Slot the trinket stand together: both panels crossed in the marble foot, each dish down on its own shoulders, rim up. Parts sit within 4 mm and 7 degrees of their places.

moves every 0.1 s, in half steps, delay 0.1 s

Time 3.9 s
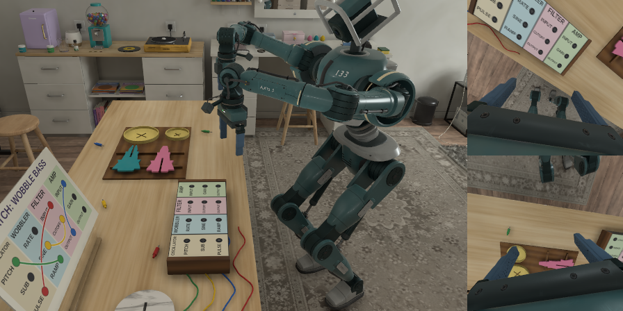C529 R500637614501600500538500408110e520594685 L504643518500600499460500592110e575598496

hold
B502501501
B507505505
B515511511
B523516516
B531521521
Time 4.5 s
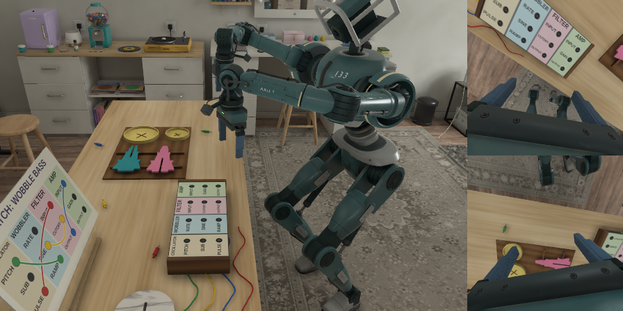C529 R498637608500600500540500408110e517594681 L503643511500600499458501591110e575598493

B537526525
B542530529
B546533532
B550536535
B552538536
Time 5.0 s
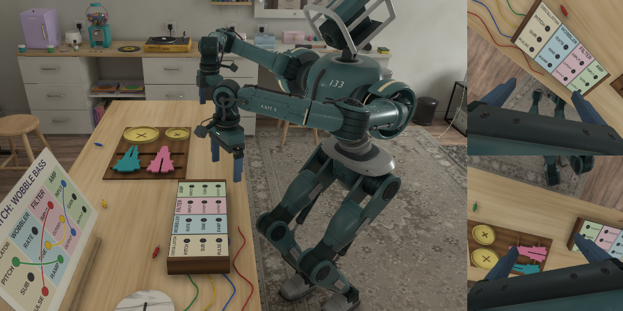C529 R485637572501600500550500413110e497594649 L500643477500600499449500586110e573598468

B554540538
B555540538
B554539538
B553538537
B550536535
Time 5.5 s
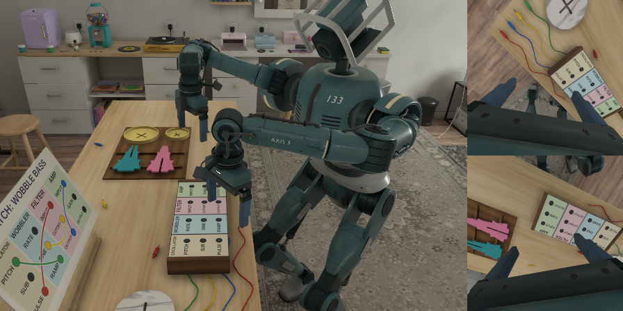C529 R473637523501600501561500421110e475594601 L502643431500600500438500578110e576598432

B546533532
B541530529
B536526525
B530521521
B523516516
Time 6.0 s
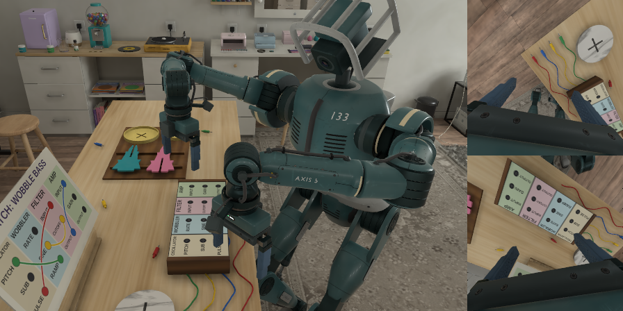C529 R469637483500600501569500428110e462594559 L508643394500600500430500571110e582598402

B515511511
B508505505
hold
hold
hold
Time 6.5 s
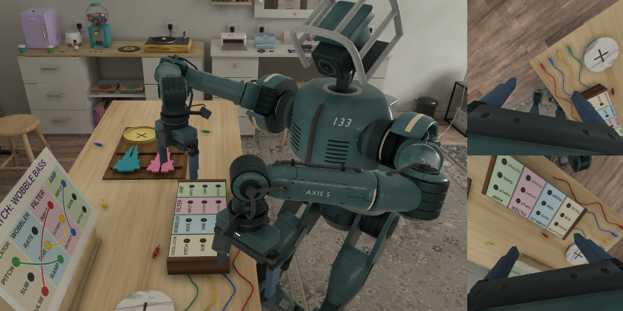C529 R469637473500600501571500430110e459594546 L510643386500600500428500569110e584598393

hold
hold
hold
R491506518500512500460 L519500505
R479512537500528500500 L540500508
R466514552500542500500 L560500510
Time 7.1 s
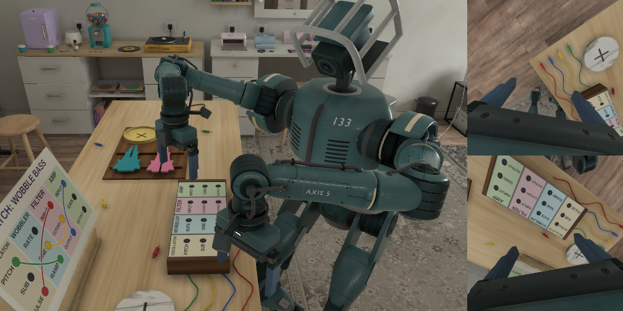C529 R468637474500600501569500428110e459594548 L511643386500600499428500569110e585598393

R456514557500552500500 L572500512
R447512560500562500500 L587500514
R441510558500566500500 L597500518
R437504553500570500500 L601500519e595504487
R436502547502570501500 L602500518e598502494
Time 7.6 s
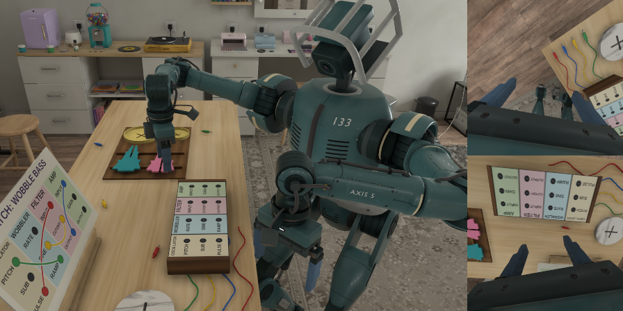C529 R456641489501600500527500404070e460600563 L531643390499600499428500569110e605600387

R437500543502570501500 L601500516e596506500
R438500541500570500500 L598502517e594508506
R441500538500570500500 L586502515e581512509
R442500539500570500500 L573500513
R444500538500568503500 L556500510
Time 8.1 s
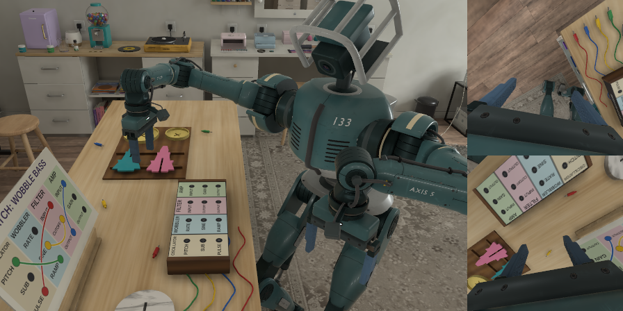C529 R440641501501600500462501407070e462602570 L557643394499600499428500569110e630601387

R447500537500568503500 L541500506
R446500534500570500500e506494509 L522500504
R446500534500570500500e504496505
R448498536500570500500e502500504
R449500537500570500500
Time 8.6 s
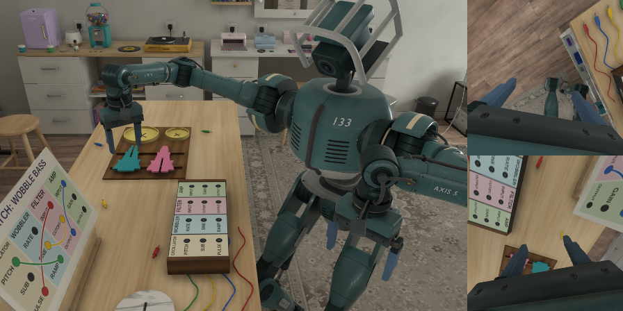C529 R426641511501600500414501448070e464603573 L566643396500600499428500569110e639604389

R448500536499570502500
R449502534500570503500
R452502536500570500500
R455504539500568500500
R456506542500570500500
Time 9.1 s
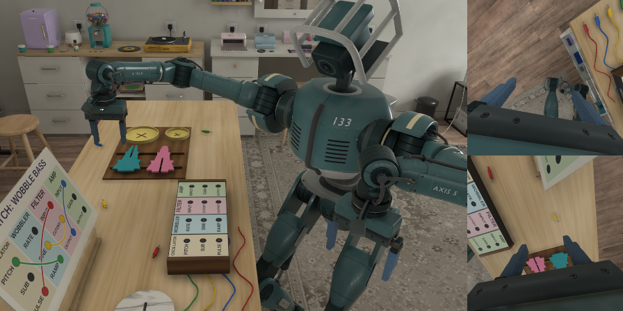C529 R412641520501600500401501510070e463603572 L566643396500600500428500569110e639603389

R457506543500570500500
R460508545502570501500
R466512547502570501500
R470514553499570502500e503500510
R473516555499568502500
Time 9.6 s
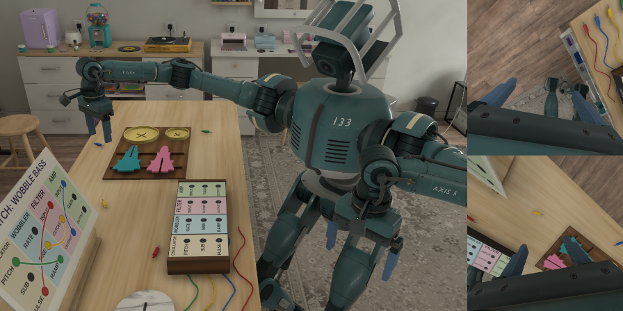C529 R402643532501600501427500568070e463604572 L566643396500600500428500569110e639603389

R478518556500570500500
R483520555500570500500
R488522556500570500500
R494524558500570500500
R498526559500570500500
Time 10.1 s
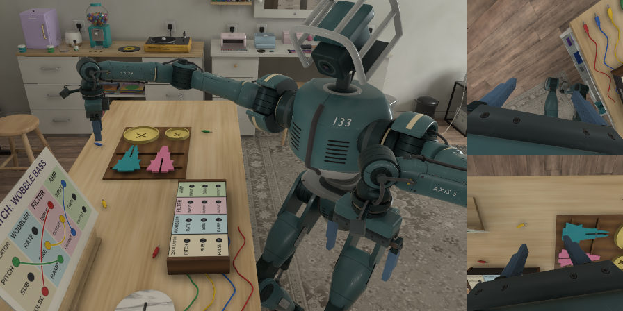C529 R397648547501600500482500598070e464606576 L566643396500600500428500569110e639603389

R504528561500570500500
R510530560500570500500
R512532560500570500500
R517532561500570500500
R518534562500570500500
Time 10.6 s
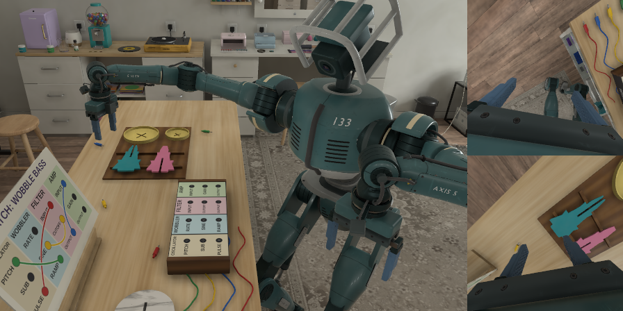C529 R398656563501600500545500589070e469611585 L566643396500600500428500569110e639603389

R520534563499570502500
R522538567500570500500
R524540571500570500500
R523542573500568500500
R520544566500562500500e529524527 Le500498500
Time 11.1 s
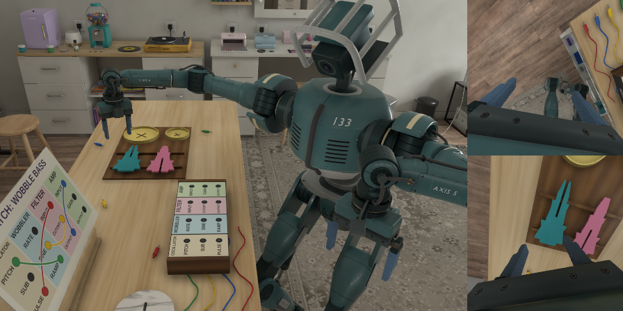C529 R404666580500600500590500544070e477617595 L566643396500600500428500569110e639603389

R518546556500552500500
R511544536500536500500
R507538520500522500500
R504524508
R500508503
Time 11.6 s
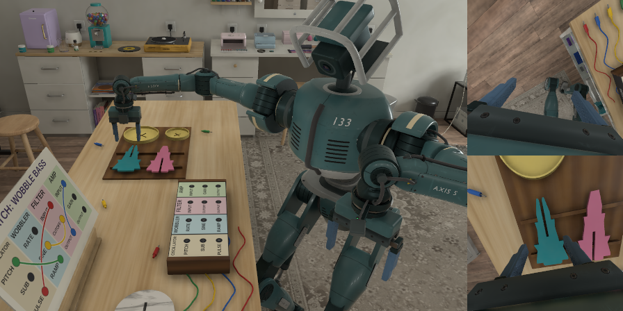C529 R408677592500600500600500504070e482621600 L566643396500600500428500569110e639603389

hold
hold
R500514503493500500500
R502530507486502499500
R504542508480502497500
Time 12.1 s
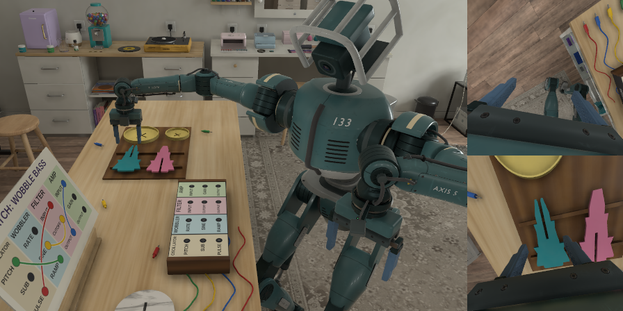C529 R408680593500600497600500504070e483621600 L566643396500600500428500569110e639603389

R504544505477500497500
R502546504480500497500
R502548504484502498500
R500542503
R500532503497500500500
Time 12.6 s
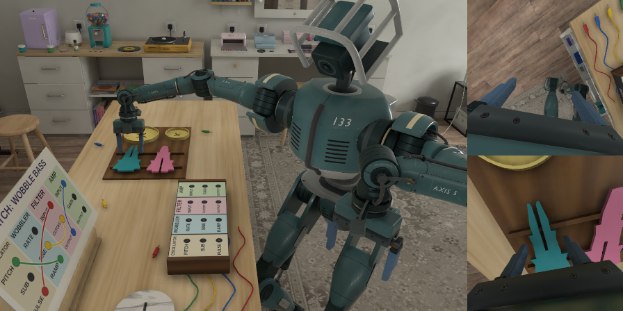C529 R409692595502598480600499502070e480620598 L566643396500600500428500569110e639603389

R499516502
R500504500
hold
R500500500500500500460
R500500500500500500460
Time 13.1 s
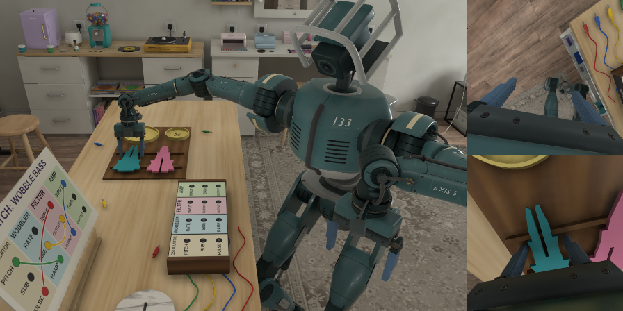C529 R409695595502598479600499503070e479620597 L566643396500600500428500569110e639603389

R500500500500500500460
R500500500500500500460
R500500500500500500490
R500500500500500500490
R500498500500500500490
R500480500
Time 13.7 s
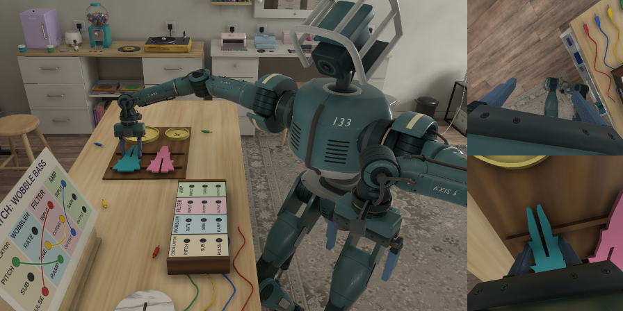C529 R409695595502598479600499503052e479620597 L566643396500600500428500569110e639603389

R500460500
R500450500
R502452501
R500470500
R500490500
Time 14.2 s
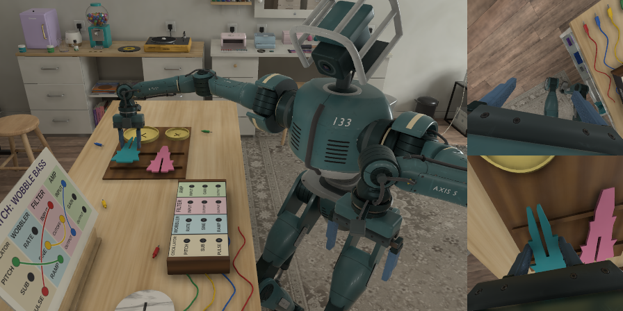C529 R409685595502598479600499503052e482620599 L566643396500600500428500569110e639603389

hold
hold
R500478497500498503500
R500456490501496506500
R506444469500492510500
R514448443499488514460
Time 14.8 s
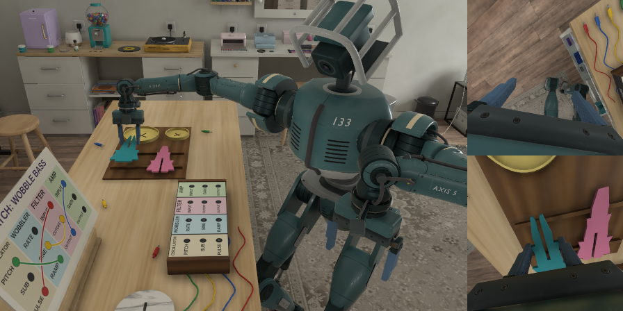C529 R409680594500598480600501504041e483621601 L566643396500600500428500569110e639603389

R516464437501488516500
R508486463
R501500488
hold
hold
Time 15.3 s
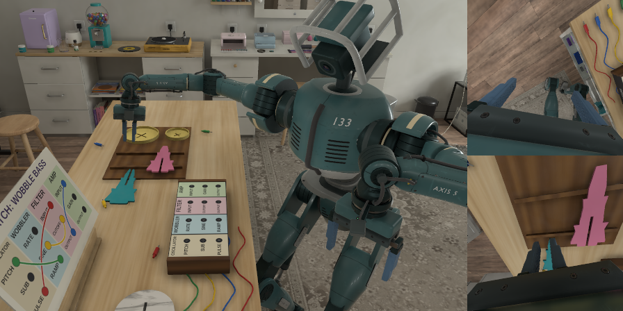C529 R411673584493598480599510511015e489623605 L566643396500600500428500569110e639603389

hold
R502504481498502499540
R503508462495504496540
R505510444491506496540
R506512429489508494540
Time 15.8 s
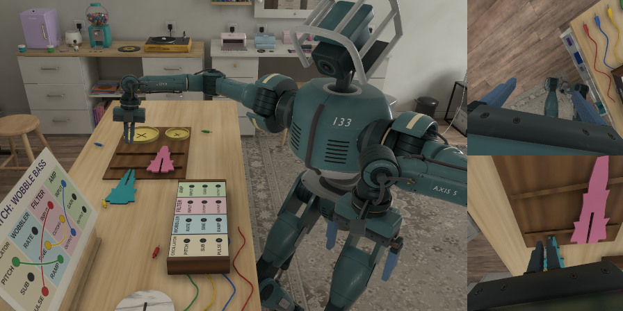C529 R411674580494597479599508509012e488622605 L566643396500600500428500569110e639603389

R509514416487510490540
R509514412484512488540
R509520422484510491500
R507524438489508494500
R503528460494506495500
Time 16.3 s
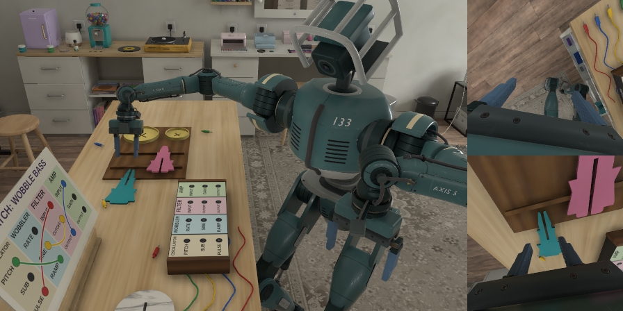C529 R413678560499595468600501500057e484621602 L566643396500600500428500569110e639603389

R500528480
R500518493
R501506498
hold
hold
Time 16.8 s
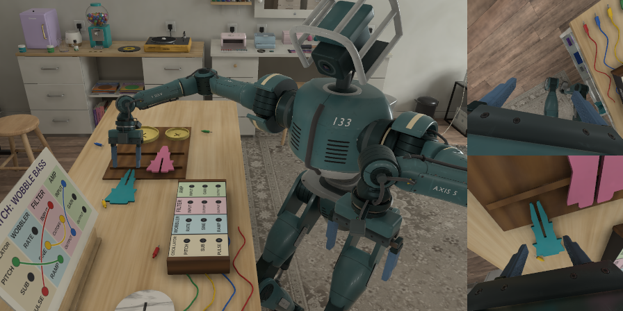C529 R414683554500594465600499497070e483620600 L566643396500600500428500569110e639603389

R499520494
R498540489
R498556489
R497556490
R499548494
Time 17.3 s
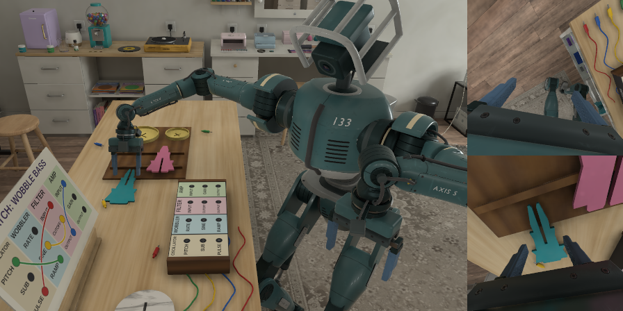C529 R413692552500594465600499497070e481619599 L566643396500600500428500569110e639603389

R500534497
R500518500
hold
hold
R500500500498500499460
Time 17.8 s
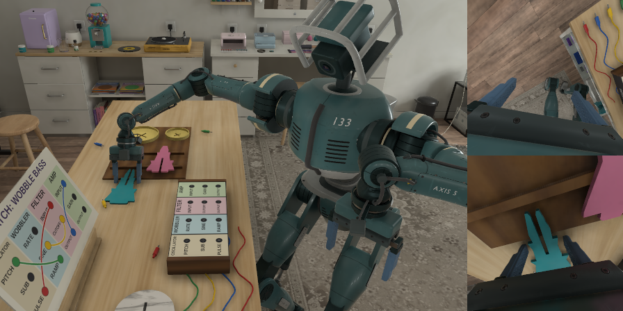C529 R413698551500594465600499497070e478618596 L566643396500600500428500569110e639603389

R500500500498500499460
R500500500500500500460
R500500500500500500460
R500500500500500500490
R500500500500500500490
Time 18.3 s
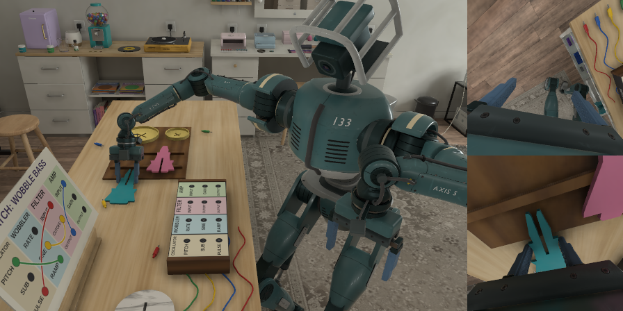C529 R413698551500594465600499497052e478618596 L566643396500600500428500569110e639603389

R500496500500500500490
R500478500
R500460500
R500450500
R500454500
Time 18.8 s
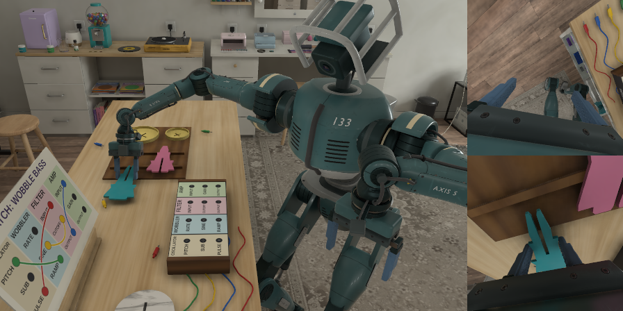C529 R413692551500594465600499497052e479619597 L566643396500600500428500569110e639603389

R500470500
hold
hold
R500500500
R500496500499498502500
R500478497499496504500
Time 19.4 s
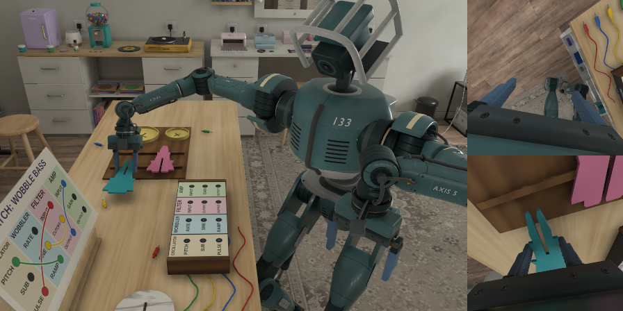C529 R413687551500594465600499497052e481619599 L566643396500600500428500569110e639603389

R502458494500496507500
R510442477502492511500
R523438457503488515500e517510513
R535442434506482522500e516512512
R545452418505480526500
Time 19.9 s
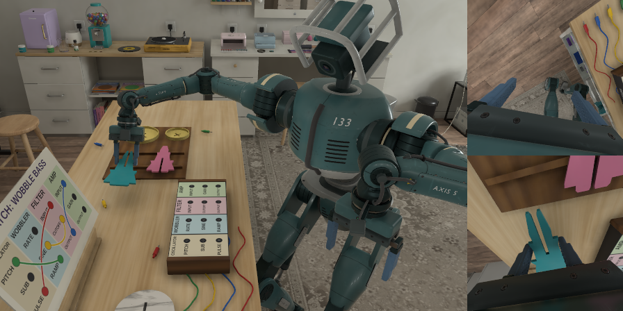C529 R416675545493594466599509505052e484620602 L566643396500600500428500569110e639603389

R548460411507478528500
R548466411507476528500
R548466411508476529500
R546468417509476527500
R543468420511476528500
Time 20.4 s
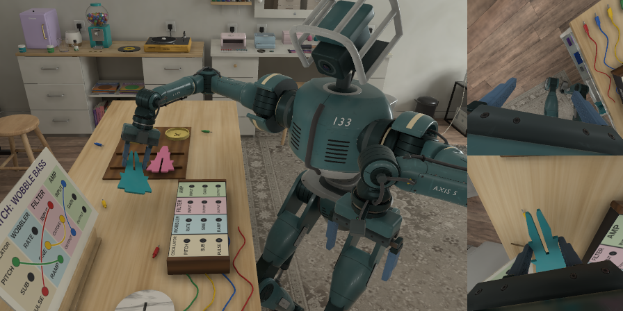C529 R428664522475592470590533527052e484619601 L566643396500600499428500569110e639603389

R542468422514478528500
R541470423514478528500
R540470425515478527500
R539470426515478527500
R539470426517478528500
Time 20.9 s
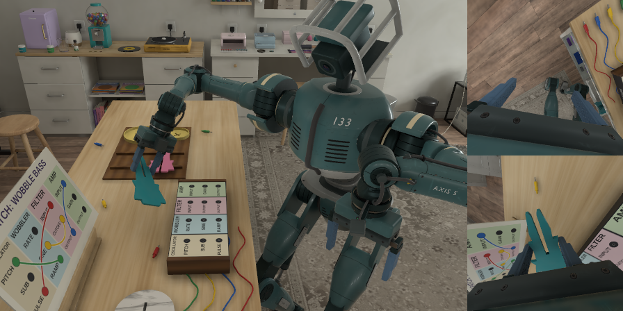C529 R439656501458587475572549549052e473615591 L566643396500600499428500569110e639603389

R539472426518478526500e453460414
R539472426521480526500
R533472427522482527500
R533478424522482527500
R529480422522482524500
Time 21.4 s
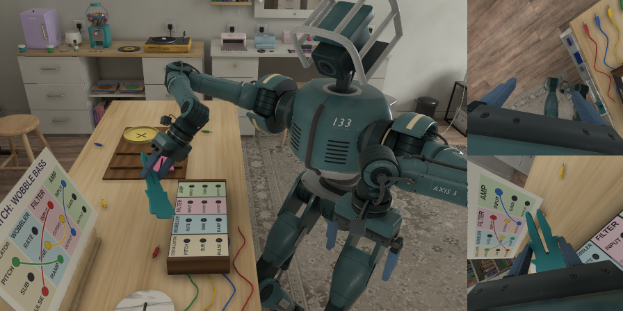C529 R448649482441578481548553570052e461605567 L566643396500600499428500569110e639603389

R526482419523482523500
R523486414525482524500
R519490412526482525500e511468373
R516494409526484525500e522472376
R510496407526486525500
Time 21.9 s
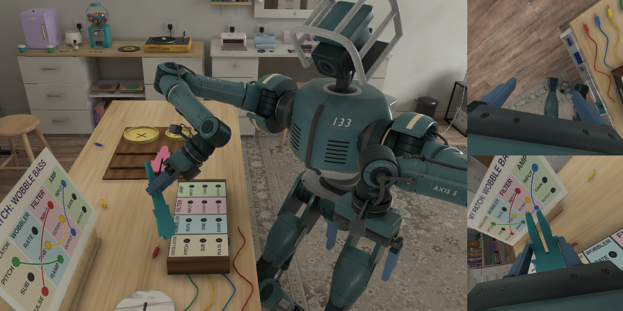C529 R454645459427568487524542587052e459596535 L566643396500600499428500569110e639603389

R506504404527486523500
R501510400529486522500
R496514396530488520500
R490518394530488520500
R488522393528488519500
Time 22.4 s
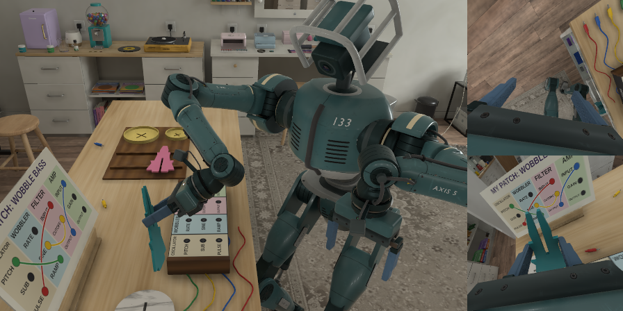C529 R455647433416554495508520598052e469595504 L566643396500600499428500569110e639603389

R487524395524490518500
R489528406521492516500
R491532426517494511500
R494536455511496506500
R495536476505498504500
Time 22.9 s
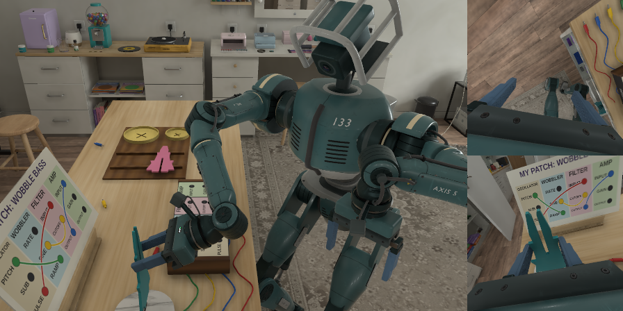C529 R452654409410543500500500600052e487605481 L566643396500600499428500569110e639603389

R496524492
hold
hold
hold
R498512503
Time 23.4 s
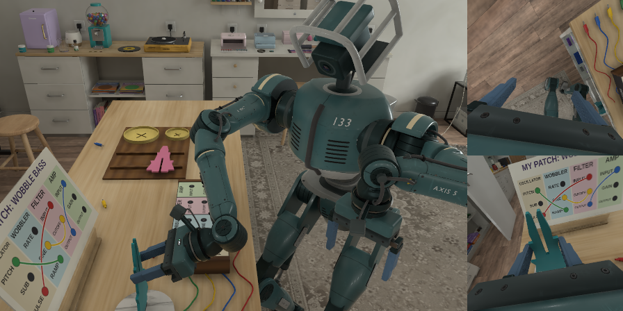C529 R452658408409542500499499600052e490610478 L566643396500600500428500569110e639603389

R494522505502500501500
R495522504
R499514502
R502510501
R500510500
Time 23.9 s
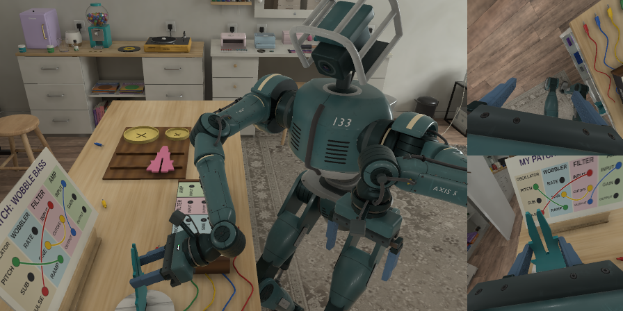C529 R451662408409542500499498600052e490612478 L566643396500600500428500569110e639603389

R500510500
R500512500
R502514501
R502518501499500502500
R502514501
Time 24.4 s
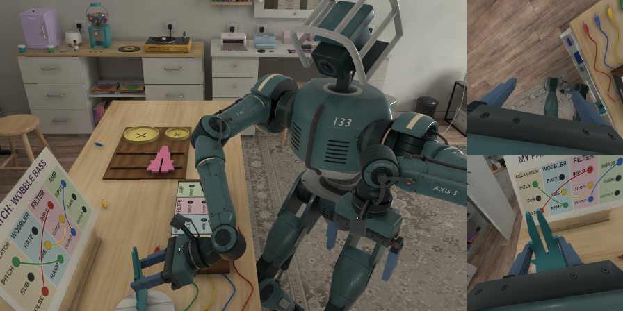C529 R451665408409541500499499600052e490614477 L566643396500600499428500569110e639603389

hold
hold
R500502500501500498518
hold
R500502500
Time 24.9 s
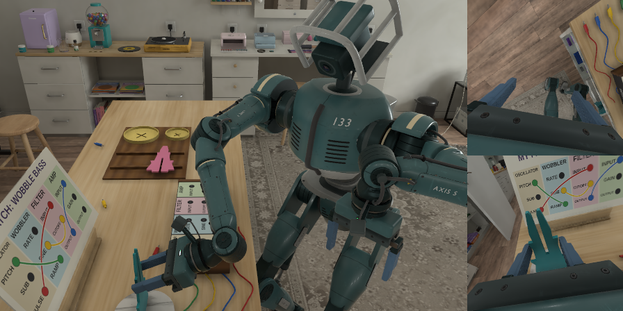C529 R451666408409541499499499600059e491615477 L566643396500600500428500569110e639603389

hold
hold
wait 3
R519490502
R539480505
R554470521498502499500
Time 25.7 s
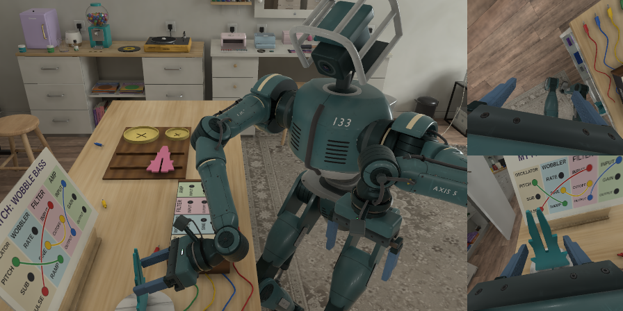C529 R454664409409541499499499600070e491614477 L566643396500600500428500569110e639603389

R553470543495502496500e479456517
R521476574489504492500e448448546
R490488598483506487500
R469498610479510484500
R462502609478510483500
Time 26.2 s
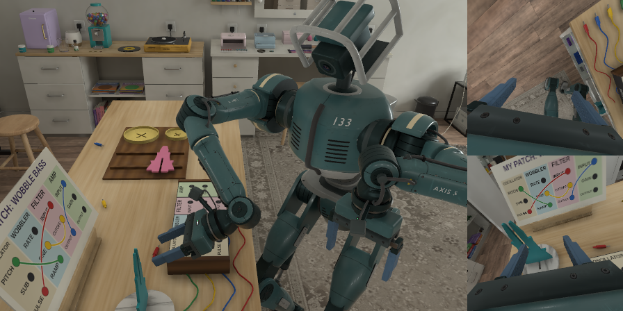C529 R460659426412547497502509600070e481603486 L566643396500600500428500569110e639603389

R459504610478512483500
R458504608477512480500
R459504607476514479500
R460504608474514478500e455498632
R463504608475516476500e466500640
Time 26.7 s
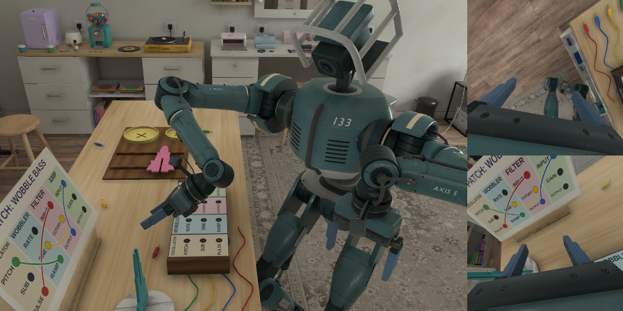C529 R450660454420560494515529595070e462601515 L566643396500600500428500569110e639603389

R463502608475516476500e480508645
R463502605477518477500e492516650
R463504605478520476500e506520650
R463504605477520475500
R464502603478520476500
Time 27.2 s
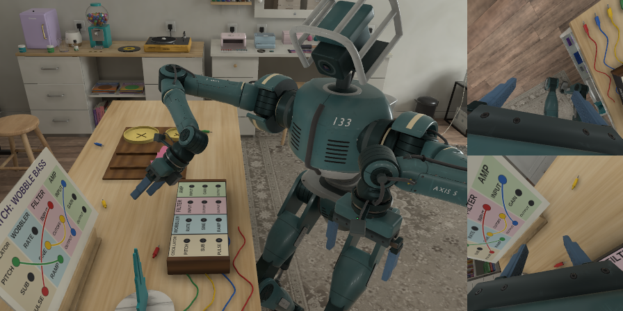C529 R440661482434575490537543582070e458603554 L566643396500600500428500569110e639603389

R464502603479522474500
R467502603479522474500
R470504605482524474500
R476506607484524475500
R480508608484524475500
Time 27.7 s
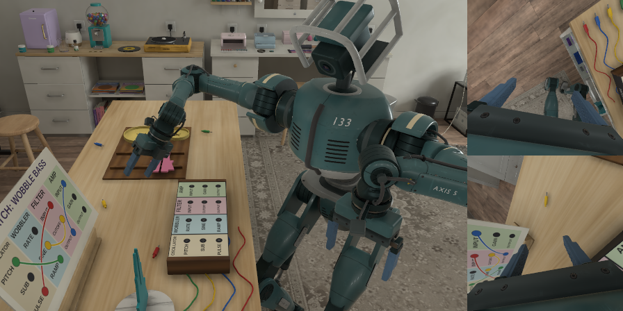C529 R432662510451586487562545564070e471614588 L566643396500600500428500569110e639603389

R485510609485524473500
R491510611485526473500e572546557
R495512612488526473500e568546547
R501516614489524474500
R504516614492524474500
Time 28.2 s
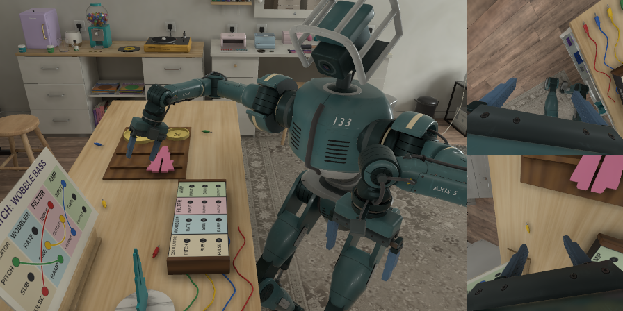C529 R430664539470594483584535541070e490625606 L566643396500600500428500569110e639603389

R510518613494524475500
R515518612494524475500e550522520
R518520612495524476500e548524516
R518520612496522479500e545518514
R519520610497520480500e534508511
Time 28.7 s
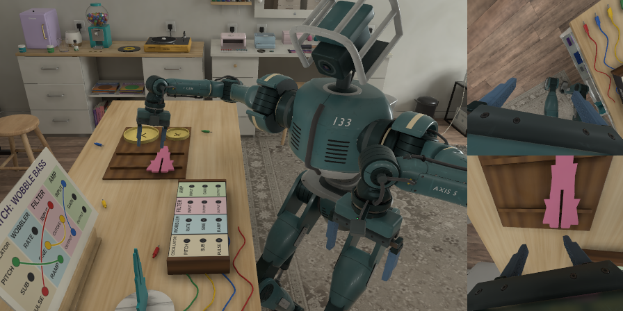C529 R434669568487597481597517520070e505632612 L566643396500600500428500569110e639603389

R518520609497518480500e528504509
R516524595498516483500e518500506
R512528580500514487500e516500505
R508532552502508491500e509504502
R504532528501504496500
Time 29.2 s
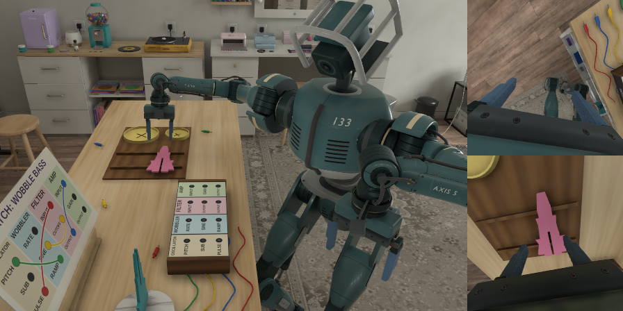C529 R438676593499598479600502505070e512633615 L566643396500600500428500569110e639603389

R500522510501502498500
hold
hold
hold
R500500500
R501504498
